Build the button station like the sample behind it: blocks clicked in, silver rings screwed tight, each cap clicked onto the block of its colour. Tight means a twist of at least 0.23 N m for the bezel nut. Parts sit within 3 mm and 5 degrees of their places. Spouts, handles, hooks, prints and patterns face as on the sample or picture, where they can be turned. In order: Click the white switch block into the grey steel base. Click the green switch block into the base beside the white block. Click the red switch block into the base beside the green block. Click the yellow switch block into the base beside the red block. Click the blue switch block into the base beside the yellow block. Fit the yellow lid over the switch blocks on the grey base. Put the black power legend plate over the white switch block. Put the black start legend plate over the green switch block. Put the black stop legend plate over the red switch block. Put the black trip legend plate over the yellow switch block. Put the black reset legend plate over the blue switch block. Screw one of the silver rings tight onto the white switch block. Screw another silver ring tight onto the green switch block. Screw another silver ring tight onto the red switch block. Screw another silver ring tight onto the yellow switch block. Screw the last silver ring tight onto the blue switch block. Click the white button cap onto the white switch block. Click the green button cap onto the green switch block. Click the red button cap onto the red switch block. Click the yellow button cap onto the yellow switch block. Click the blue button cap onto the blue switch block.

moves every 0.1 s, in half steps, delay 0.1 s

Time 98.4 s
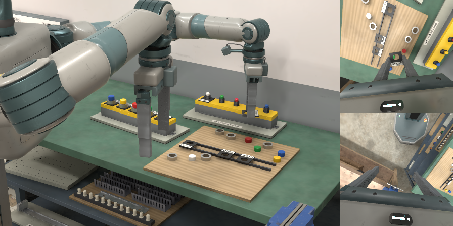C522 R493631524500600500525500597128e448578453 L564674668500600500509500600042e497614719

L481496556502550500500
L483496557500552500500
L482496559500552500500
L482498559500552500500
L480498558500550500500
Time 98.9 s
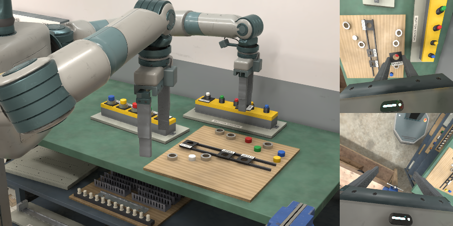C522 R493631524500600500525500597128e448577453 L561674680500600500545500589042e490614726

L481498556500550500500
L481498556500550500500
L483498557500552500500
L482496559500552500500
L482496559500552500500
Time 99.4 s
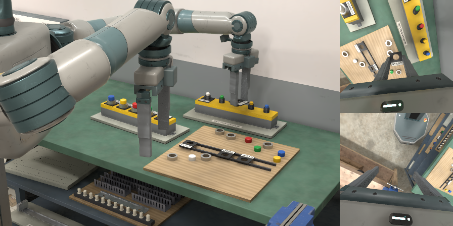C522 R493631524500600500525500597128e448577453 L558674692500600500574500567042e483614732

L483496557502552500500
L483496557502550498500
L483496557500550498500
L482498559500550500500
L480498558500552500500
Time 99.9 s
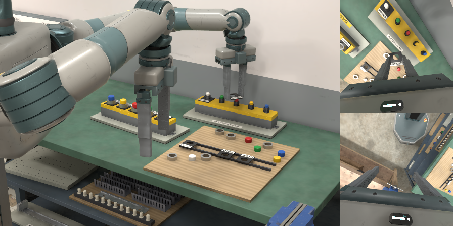C522 R493631524500600500525500597128e448577453 L554674706500600500595500532042e475614738

L480498558500552500500
L481498556500552500500
L483496557500552500500
L483496557502552500500
L483496557502552498500
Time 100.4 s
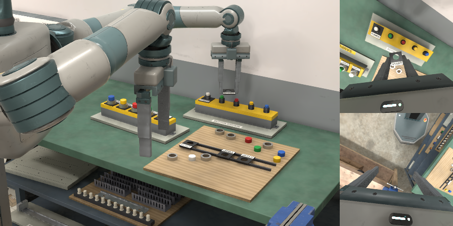C522 R493631524500600500525500597128e448578453 L551674717500600499600500499042e470614741

L482498559502550498500
L482502559500550500500
L482508559500550500500
L483522555500550500500
L483536549500544500500
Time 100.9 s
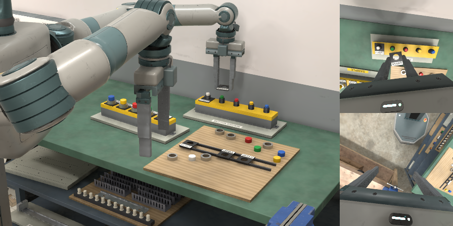C522 R493631524500600500525500597128e448578453 L548675729500600500593500463042e465614744

L487542535500532500500
L492542519500518500500
L495528506
hold
hold
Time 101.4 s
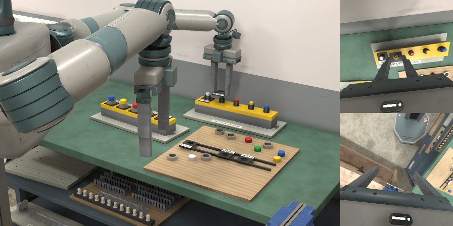C522 R493631524500600500525500597128e448578453 L547683735500600500585500447042e462615746

hold
L498498500
hold
L498504498
L498516496500502498500
L498526496
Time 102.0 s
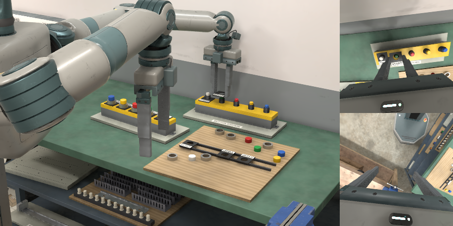C522 R493631524500600500525500597128e448578453 L547684735500600500585500447042e462615746

L498530498
L498528498
L496526498
L498520500500500500500
hold
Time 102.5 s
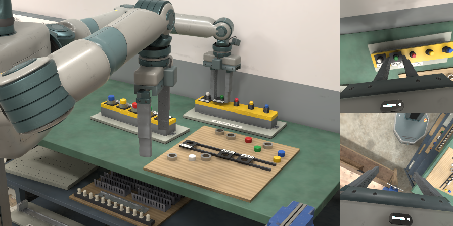C522 R493631524500600500525500597128e448578453 L547691735500600500584500446042e462616746

hold
hold
hold
L498500500500500500510
L498500498500500500505
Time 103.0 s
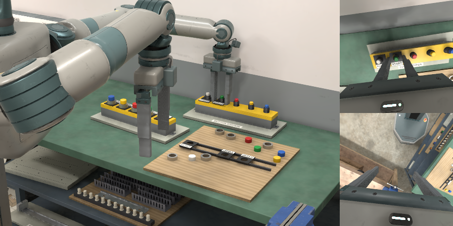C522 R493631524500600500525500597128e448578453 L547691735500600500584500446042e462616746

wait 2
L496498498
L496484500
L496464496
L499432486e506484499
L501414468e513482495
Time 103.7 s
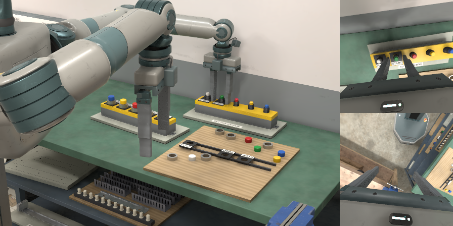C522 R493631524500600500525500597128e448578453 L547690735500600500584500446047e462616746

L506416434e525484490
L509436400500500500506e538492483
L513458377e548496476
L514474367
L515484363
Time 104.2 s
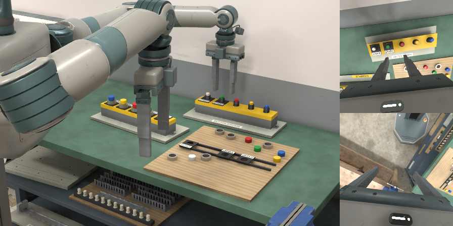C522 R493631524500600500525500597128e448578453 L548676721500600500584500446053e466613744

L515490363
L515494363
L515498361
L515498361e573502445
L515498361e576498439
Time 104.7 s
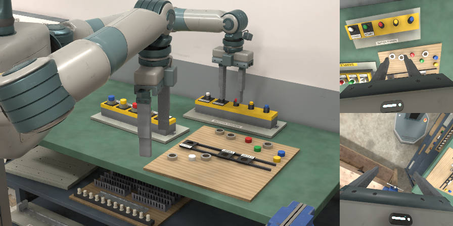C522 R493631524500600500525500597128e448578453 L552674693500600500584500446053e479614736

L515498361
L513504363
L515512363
L514526367
L514548375
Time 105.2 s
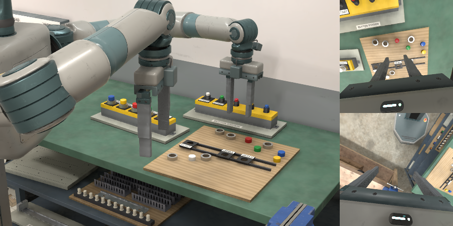C522 R493631524500600500525500597128e448578453 L556675664500600500584500446053e494614722

L510568390
L506586416e542536440
L503594442
L501580470
L499560488
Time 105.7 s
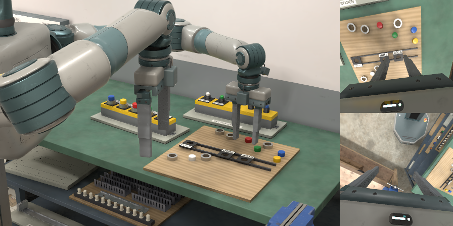C522 R493631524500600500525500597128e448577453 L558691642500600500584500446053e505622708

L498532496
hold
L498502500
hold
hold
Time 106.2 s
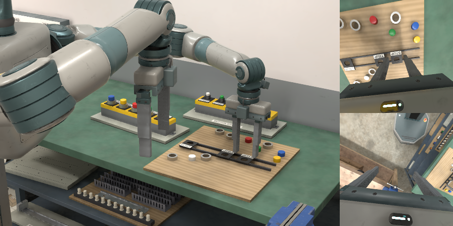C522 R493631524500600500525500597128e448577453 L559697641500600500584500446053e505624708

L498510500
L496520498
L496526498
L496524498
hold
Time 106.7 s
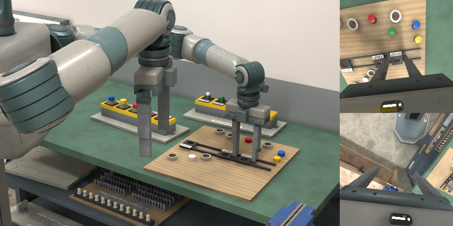C522 R493631524500600500525500597128e448577453 L558701641500600500584500446053e505626707

hold
hold
L498498500500500500460
L498498500500500500460
L498498500500500500490
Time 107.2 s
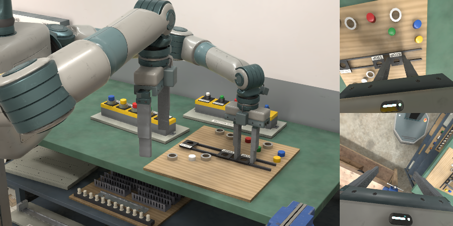C522 R493631524500600500525500597128e448577453 L558702641500600500584500446042e505627707

L498498500500500500490
L498498500500500500490
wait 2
L498478500
L498456500500498500500
L498418504500494500500
L497392510500488500500e501452506
L498380522502478500500e497446512
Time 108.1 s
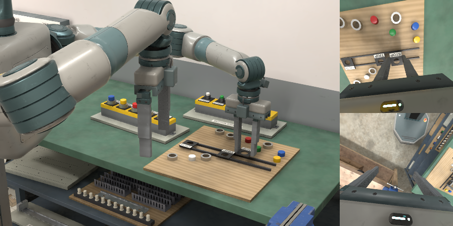C522 R493631524500600500525500597128e448577453 L558694641500600500585500448042e505624708

L497386532502466500500e495448514
L498412540502456500500
L498440546500452500500
L500466548500450500500
L497484550500450500500
